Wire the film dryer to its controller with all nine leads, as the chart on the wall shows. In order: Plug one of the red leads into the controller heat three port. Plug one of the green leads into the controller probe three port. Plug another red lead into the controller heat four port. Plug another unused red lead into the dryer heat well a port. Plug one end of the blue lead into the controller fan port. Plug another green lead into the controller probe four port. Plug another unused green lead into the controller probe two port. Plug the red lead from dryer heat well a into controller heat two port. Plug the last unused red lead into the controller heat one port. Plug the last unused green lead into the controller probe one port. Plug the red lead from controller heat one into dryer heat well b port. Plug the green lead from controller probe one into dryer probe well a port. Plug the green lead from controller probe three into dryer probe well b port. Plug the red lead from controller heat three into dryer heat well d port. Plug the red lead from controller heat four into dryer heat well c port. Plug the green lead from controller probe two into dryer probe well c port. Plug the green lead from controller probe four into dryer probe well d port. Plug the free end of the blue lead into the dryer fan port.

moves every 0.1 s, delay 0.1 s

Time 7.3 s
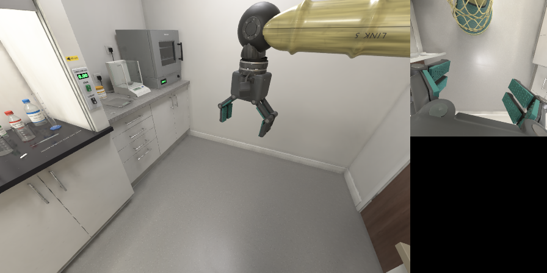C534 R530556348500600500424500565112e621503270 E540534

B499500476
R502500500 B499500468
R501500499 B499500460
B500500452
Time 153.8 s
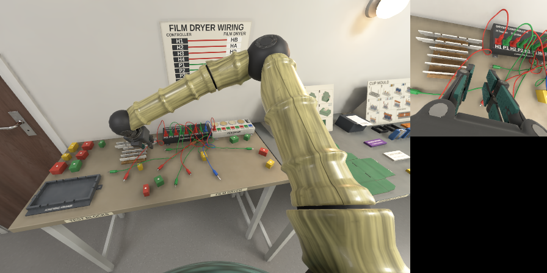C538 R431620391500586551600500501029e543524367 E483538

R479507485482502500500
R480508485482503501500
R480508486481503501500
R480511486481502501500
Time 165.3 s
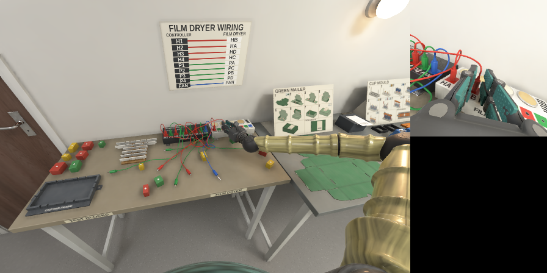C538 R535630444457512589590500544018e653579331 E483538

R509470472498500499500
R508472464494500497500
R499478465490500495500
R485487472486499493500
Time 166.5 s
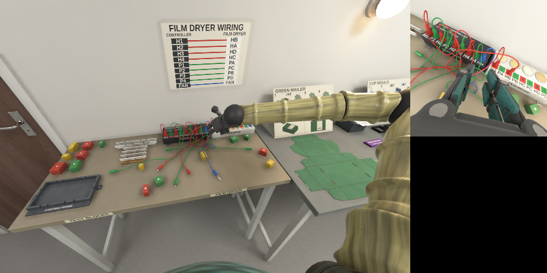C538 R511617415474574561592501538029e639547340 E483538

R463500485476515492500
R464500486477518493500
R464500486477519495500
R463499486478518497500
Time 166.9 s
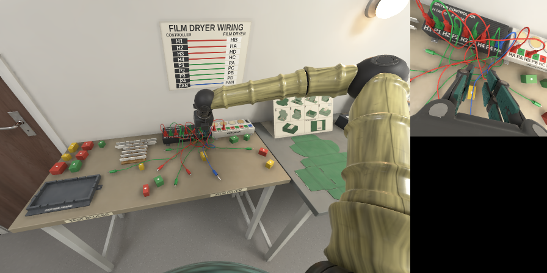C538 R495617409494593535599500516029e613533354 E483538

R464500487478519499500
R463500487479520500500
R458501485483522502500
R453501484488524502500e460504514
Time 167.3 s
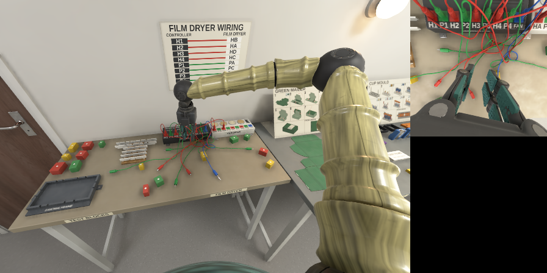C538 R477617402500600502598500482029e588531364 E483538

R451500483493525502500
R450501484498526501500
R449501484500527500500
R448502482500527500500
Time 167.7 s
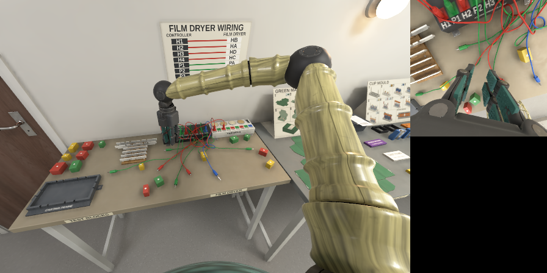C538 R458618396499600497586499450029e574530368 E483538

R448503483500527501500
R450504483500527501500e453494499
R450504484501527500500e452495497
R450506484501526500500
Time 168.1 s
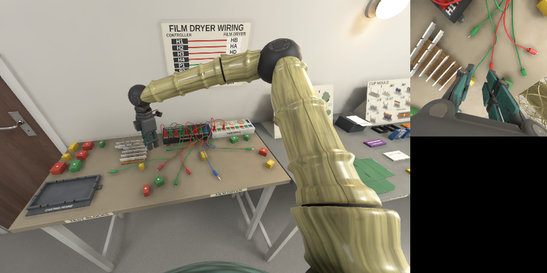C538 R436619389498600497559499419029e552526368 E483538

R450508484500525501500
R451511484500523501500
R453517484500518501500
R456522486501513501500
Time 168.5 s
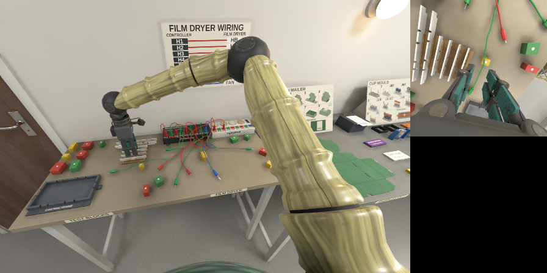C538 R414623382497600498527499404029e530524365 E483538

R466527489501507500500
R477528492
R486523495500500501500
R491517497
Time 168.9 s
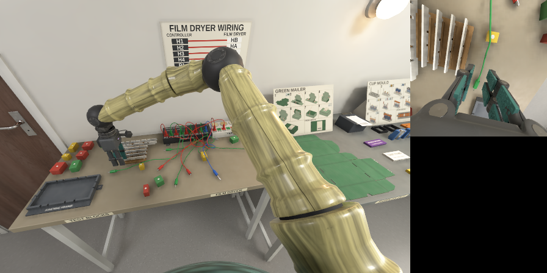C538 R400635377497600499518499402029e512531363 E483538

R494511499
R497506499
R499502499
hold
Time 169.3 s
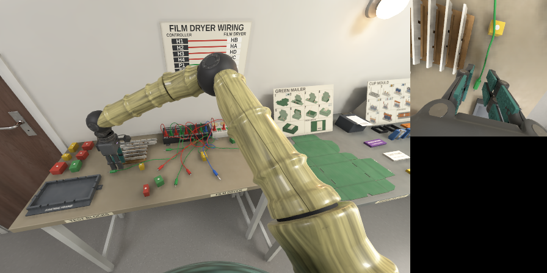C538 R398639377497600499518500402029e510533363 E483538

R500500500
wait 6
R498504497500503500489
R496508495500505500500
R494513493500506500500
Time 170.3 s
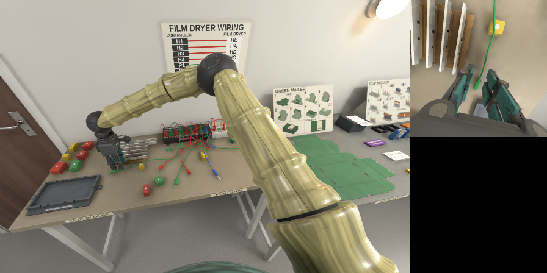C538 R398639377497600499516500401023e509533363 E483538

R494514494500507500500e484494491
R495514496e484492490
R495510498e490499495
R497508500
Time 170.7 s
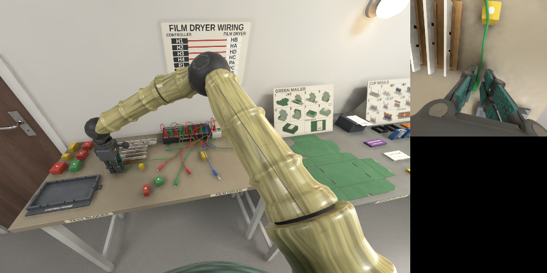C538 R396645374497600500508500400018e504532361 E483538

R499505500
hold
R499500499
R499500500500501500482
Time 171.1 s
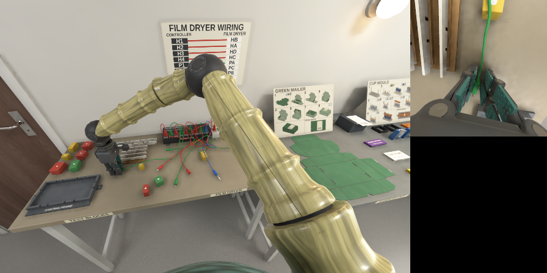C538 R395647374497600500508500400018e502534360 E483538

hold
hold
hold
hold
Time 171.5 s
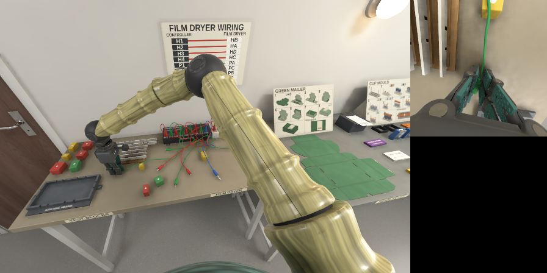C538 R395648374497600499507500400012e502534360 E483538

hold
R501491500
R501480500
R500468499
R500461499500499500500
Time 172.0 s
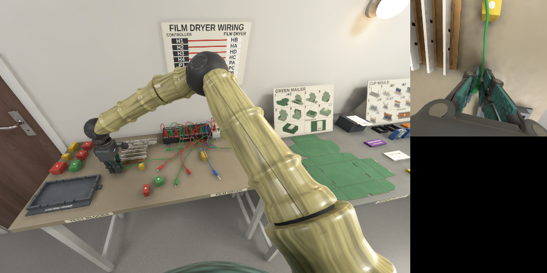C538 R395642374496600500507500400012e504529359 E483538

R500453500500497500500
R501449500500495500500
R506448501500492499500
R513451502500488499500
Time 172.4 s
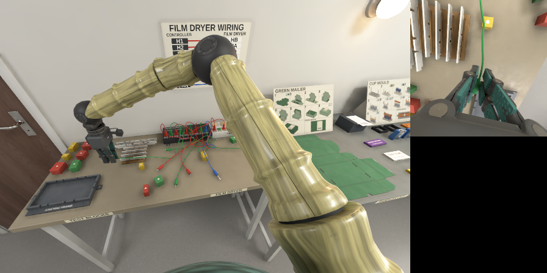C538 R395624374496600500511500401012e508522357 E483538

R525458505500485500500
R537465507499481500500
R544472509499479499500
R547478510500479499500
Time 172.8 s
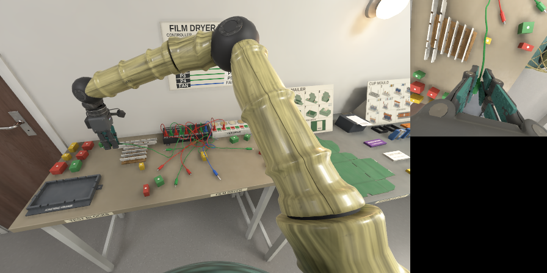C538 R405605376496600499533501406012e521514358 E483538

R548483510501479499500
R551485511501478497500
R552489511503478494500e541497502
R551492512507479492500e536493498
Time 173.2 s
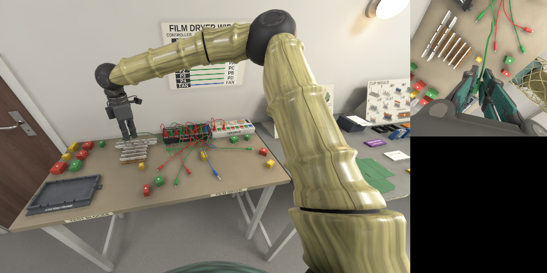C538 R429596381499600500565501424012e547511360 E483538

R549495512511480490500
R548497512514480488500
R547500512515481489500
R546502513516482490500
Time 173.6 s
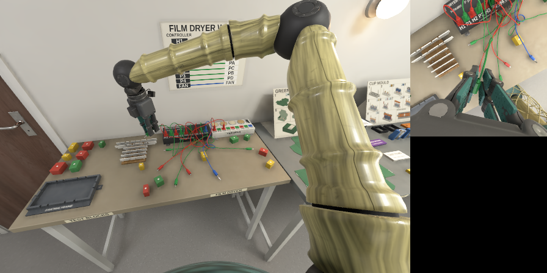C538 R448594385509598515583501444012e557506357 E483538

R546504514517482491500
R544505513518481493500e536491488
R544507513518481494500e541496489
R545510514518482495500
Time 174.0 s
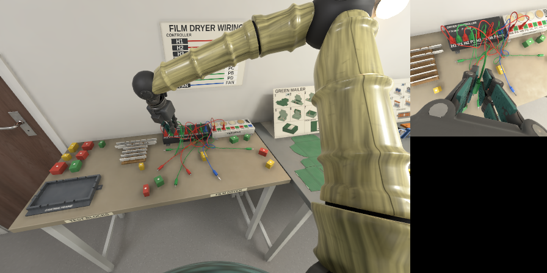C538 R468595391513590542595501469012e572501352 E483538

R544511515519482497500
R542512514519481498500
R541514513519481500500
R540515514518481501500
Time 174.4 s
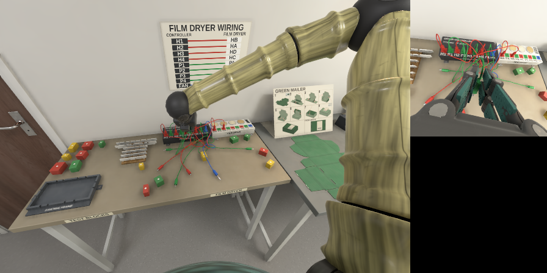C538 R489600398500572570600500501012e598505346 E483538

R539515514518482502500
R538514514517483503500e566540485
R536514514516484505500e566547482
R535513515516486506500e566555479
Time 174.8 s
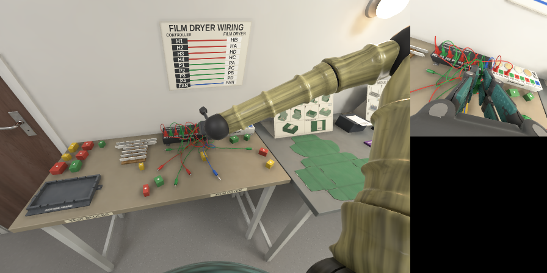C538 R503606403480554582597500524012e619516342 E483538

R535514518516489506500e559557478
R536516523517491507500e555562476
R535516529517493508500e545562478
R528515538515496507500
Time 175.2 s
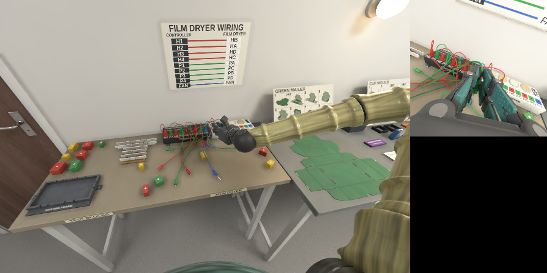C538 R521613413460527587591500542012e649546330 E483538

R517514546511498505500
R506514551507499503500
R499514549
R496514542501500501500
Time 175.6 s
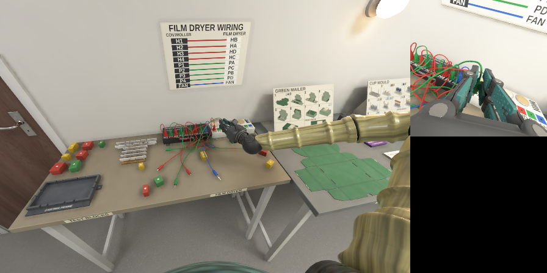C538 R527618430456512589590500544012e648555333 E483538

R496515534
R496513525
R496511517
R498507509
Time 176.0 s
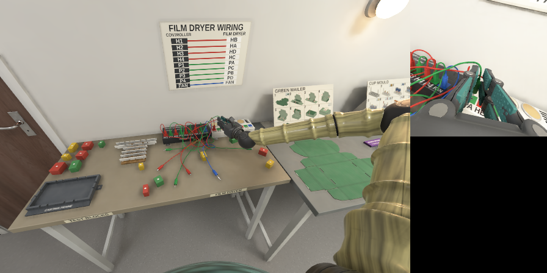C538 R526624445455511589589500545012e641557341 E483538

R499504504
R499502502
hold
hold
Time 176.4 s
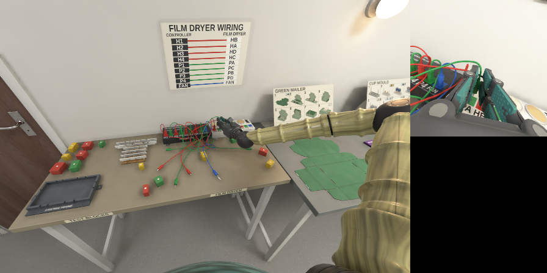C538 R525626448456511589590500545012e639558344 E483538

hold
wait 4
R499501499498500499500
R498502498496500498500
R498503498
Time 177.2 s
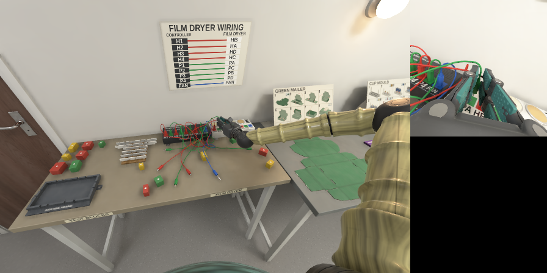C538 R525627448456512589590500545012e639557344 E483538

R499505499
R499506500
R500506500
R500507500
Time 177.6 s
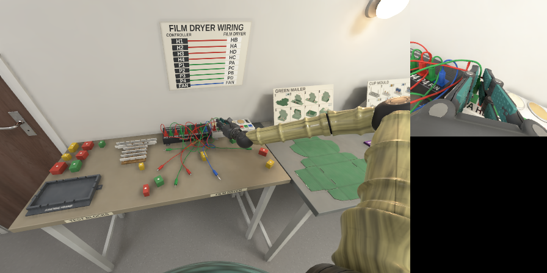C538 R525629447456515589590500545012e638557344 E483538

R500508499
R499510499e494500505
R499512500e496501504
R499511500
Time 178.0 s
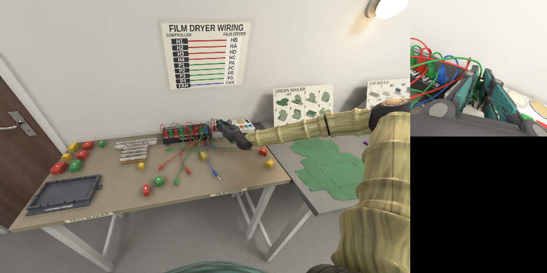C538 R525631448456514589590500544012e637558346 E483538

R500512500
R500511500498500499500
hold
R499503500
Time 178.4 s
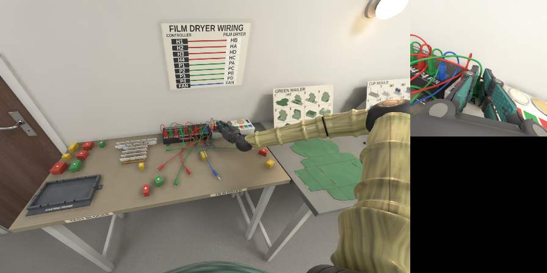C538 R525633448456514589590500544012e637559346 E483538

R499498499
R500497499
hold
hold
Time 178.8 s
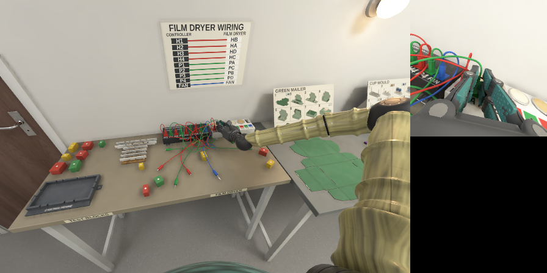C538 R525633447456516588590500544012e637558345 E483538

R499499499
hold
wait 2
R500499499500500500510
R500498499500500500506
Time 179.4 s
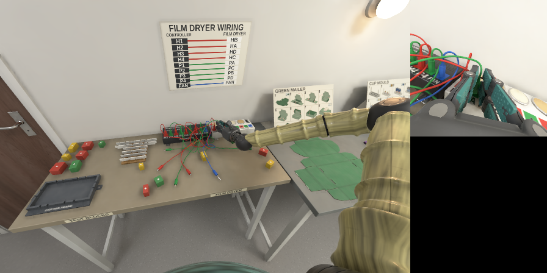C538 R525633448456515589590500544013e637558346 E483538

hold
hold
hold
hold
hold
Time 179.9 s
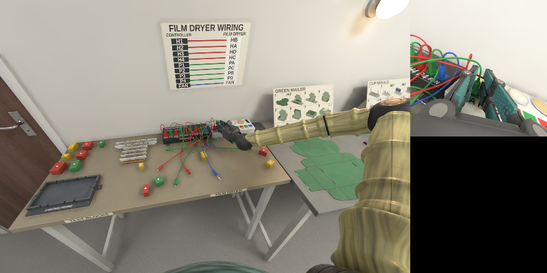C538 R525632447456515589590500544017e637558345 E483538

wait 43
R501499497
R505497489
R508491482
R511479478500501500500
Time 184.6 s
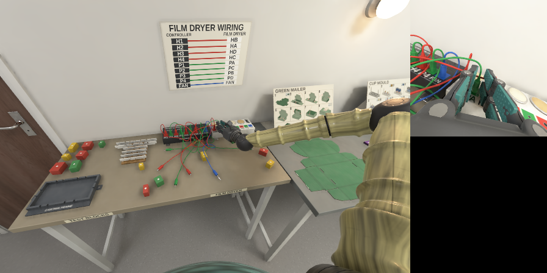C538 R526632445456516588590500544018e639558344 E483538

R512471475498503499500e522491475
R514470471494509498500e524494473
R512474468490514496500e514489481
R500481470486518496500
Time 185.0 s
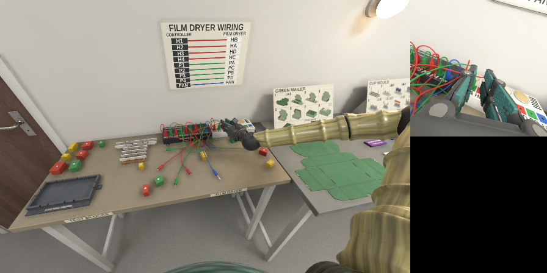C538 R531621435462520590592500538018e648555334 E483538

R486488476484522496500
R475494483482523496500
R470497488482523497511
R469497491482523499500
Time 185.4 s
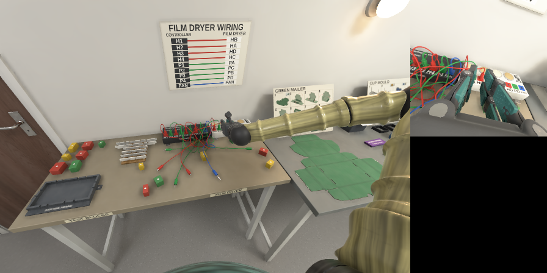C538 R526616424494545589600501506018e630535344 E483538

R468499493482523501500
R467500494482524502500
R465501494482524504500
R464501495483524506500
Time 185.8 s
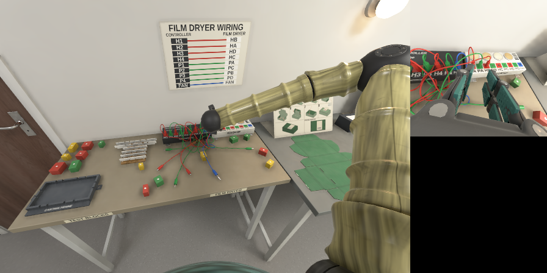C538 R515615421518563575597501476029e610526353 E483538

R465501496483523507500
R466502496484523508500
R466502496485523510500
R466503496486523512500
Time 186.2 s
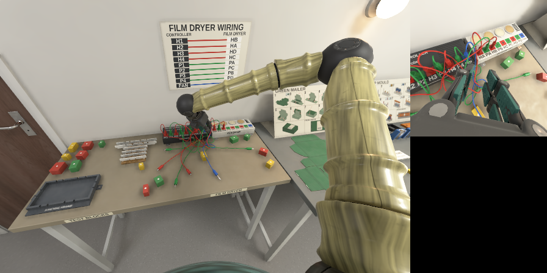C538 R500616419532582548583500444029e590525362 E483538

R467504497487522512500e477518514
R467505497489522513500
R466507497490523515500
R467508497491523516500
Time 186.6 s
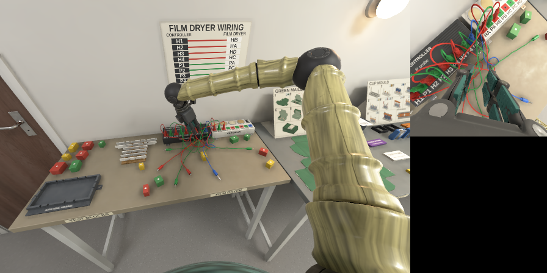C538 R486618418528594520559500419029e579532367 E483538

R467510497493522516500
R467517498494522516500
R466524498495521516500
R470529498497515512500
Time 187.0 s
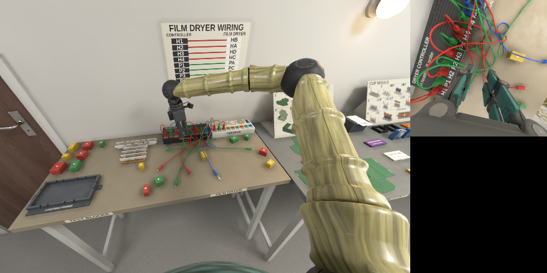C538 R471623417509600502529500404029e575540371 E483538

R477529499500509508500
R484525499501504504500
R489519499e493513504
R493512500
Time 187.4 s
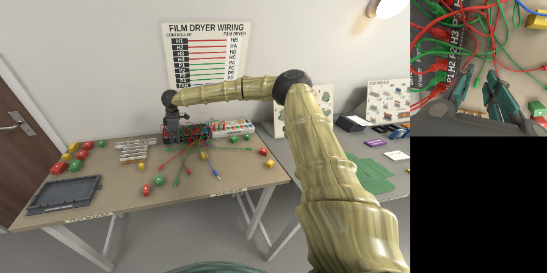C538 R460635416497600499513500401029e570549374 E483538

R497507500
R499502500
hold
hold
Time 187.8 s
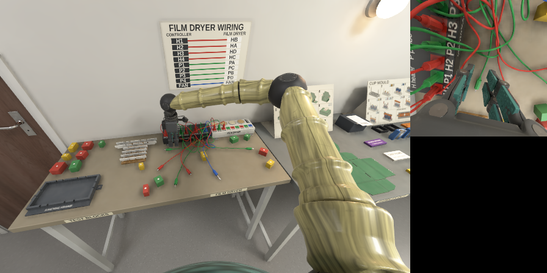C538 R459638416497600500513500401029e569550375 E483538

hold
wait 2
R498504498500500500489
R496509496
R495513494
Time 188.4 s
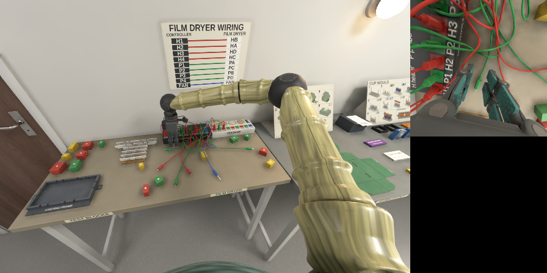C538 R458639416497600500513500401026e569550375 E483538

R494514494
R495514496
R496512498
R497508499
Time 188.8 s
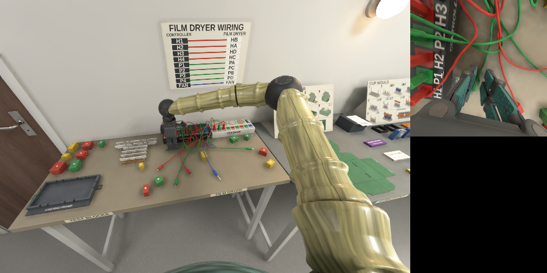C538 R456645414497600500513500401018e567552376 E483538

R498504500
hold
R500500500
R500500499500500500481
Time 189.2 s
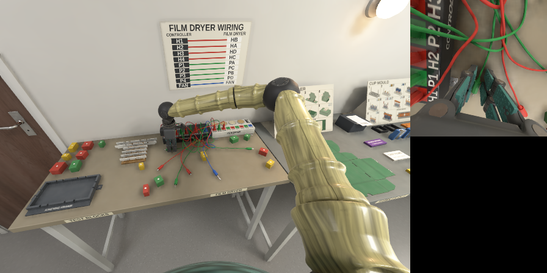C538 R455647414497600500513500401018e566554376 E483538

hold
hold
hold
hold
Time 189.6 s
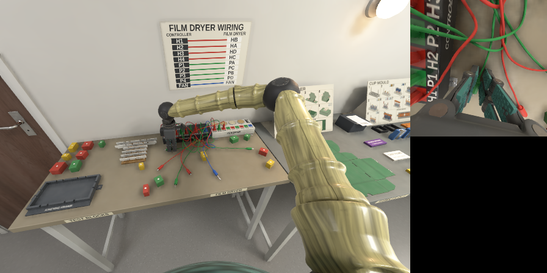C538 R455647413497600500513500401013e566554376 E483538

hold
R500490500
R500479500
R500467499
R500460498499498500500
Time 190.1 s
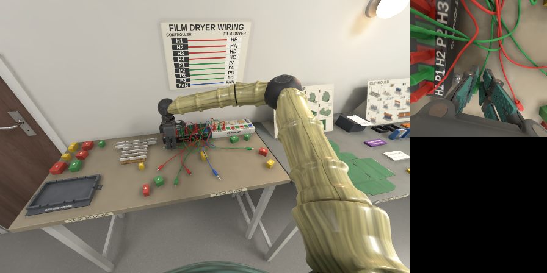C538 R455639413497600500513500401013e567549375 E483538

R500452496500494500500e507482495
R500448493500488500500
R505447492500481500500
R511450492500477499500
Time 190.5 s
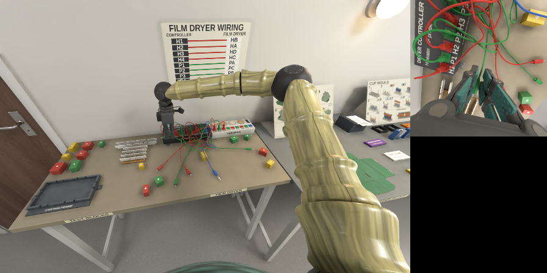C538 R456618411496600499530501405013e571541372 E483538

R524458494501475498500
R535467497502474496500
R540477499505475492500
R540483501508477489500e523486489
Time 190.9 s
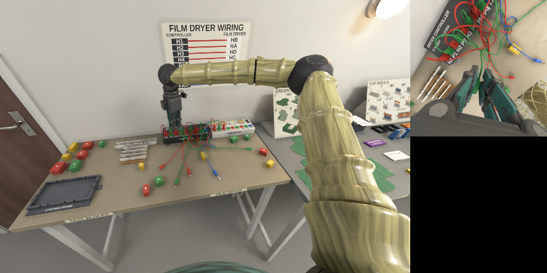C538 R467603410500600502560501420013e578536369 E483538

R538488501511479487500e521487489
R538491502514480487500e522486488
R538494503516481488500e525486486
R538496503517481489500e530490485
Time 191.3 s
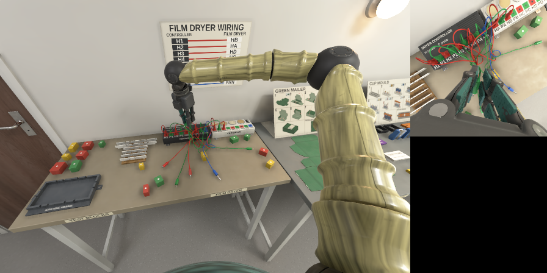C538 R486598410515596525584501446013e592528362 E483538

R537498503517481490500
R537499504518481492500
R537501504518481494500
R536503504519481495500
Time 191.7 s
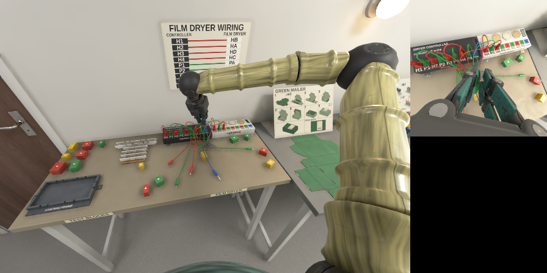C538 R503598412515583554596501472013e609528354 E483538

R535506504519481496500
R534508504519481498500
R534510504519481499500
R534511505519481501500
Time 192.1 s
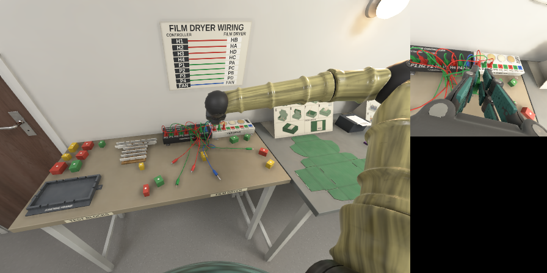C538 R518601414499564577600500501013e632537343 E483538

R532513506519481503500
R532514507520481504500
R532515509520482505500
R532517512520484507500
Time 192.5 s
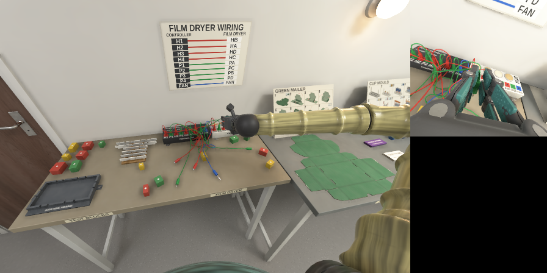C538 R530606417477543587597500526013e651553330 E483538

R527518517518488507500
R520518520516492507500
R515517524514494506500
R510520533512496506500
